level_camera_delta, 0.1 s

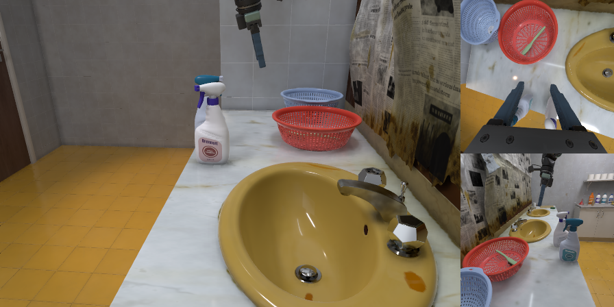R 86 104 990, 24 94 23, 5 22 -97, 56. Camera 1224, 0 37 93, 100 1 0

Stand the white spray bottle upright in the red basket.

R457506481498481500500
